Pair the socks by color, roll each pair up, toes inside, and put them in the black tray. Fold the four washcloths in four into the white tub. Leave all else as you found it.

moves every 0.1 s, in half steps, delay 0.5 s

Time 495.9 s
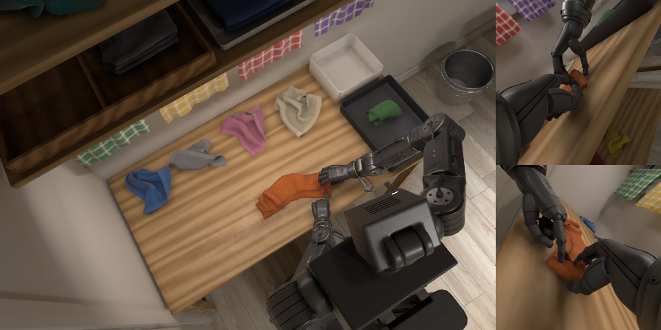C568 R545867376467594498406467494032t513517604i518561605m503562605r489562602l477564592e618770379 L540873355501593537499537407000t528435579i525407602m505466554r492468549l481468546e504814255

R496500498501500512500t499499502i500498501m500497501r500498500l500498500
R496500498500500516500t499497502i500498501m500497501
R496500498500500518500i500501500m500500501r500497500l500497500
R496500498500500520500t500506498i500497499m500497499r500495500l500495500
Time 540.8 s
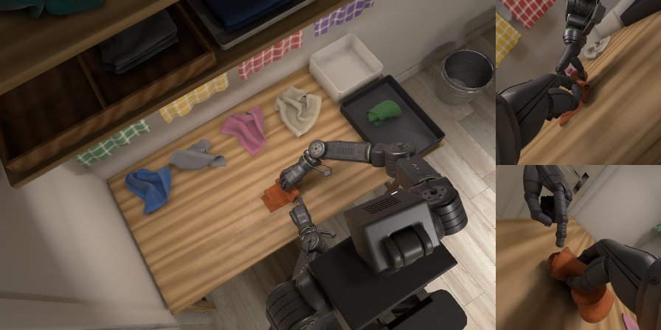C568 R507862370474595483423469444014t514523605i518550606m503550605r489547603l476545592e593791368 L517861346487593535532537413000t528435579i525407602m505466554r492468549l481468546e503812242

R486484486524498467500 L488500482
R484486486524498467500 L490498483500496500500
R484490484524500467500 L490498481500496500500
R482492484524500467500 L490498481500494500500
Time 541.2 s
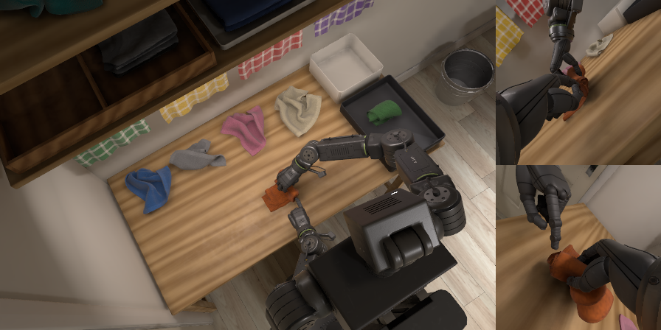C568 R506859369493600497420492440014t514523605i518550606m503549605r489547603l476545592e591783375 L516861344487593534533537413000t528435579i525407602m505466554r492468549l481468546e503812239

R482496484524498467500 L490500483
R482498484524498467500r501497499 L490500483500496500500
R482502484524498467500 L490500483500496500500
R482506484524498467500 L492498483500496500500
